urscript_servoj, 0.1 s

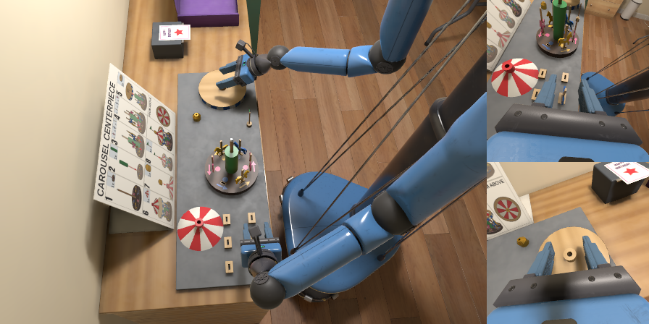R joints 24 -12 86 27 -22 148, 492 -362 82, 80 -18 -58, -22 -98 0, 56. L joints 25 6 78 48 -105 70, 432 200 131, 0 -79 -61, -100 0 0, 44. Torso joints 831. Base. Camera 515 499 1090, -6 -46 -88, -100 8 3
servoj([0.4271, -0.2081, 1.5054, 0.4637, -0.3877, 2.5870]) # right
rq_move(104) # right
servoj([0.4287, 0.1063, 1.3607, 0.8393, -1.8399, 1.2159]) # left
rq_move(137) # left
set_torso([0.831])
set_base([0.000, 0.000, 0.0000])

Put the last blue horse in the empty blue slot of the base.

servoj([0.4270, 0.1091, 1.3495, 0.8372, -1.8330, 1.2106]) # left
set_base([0.000, 0.000, 0.0002])
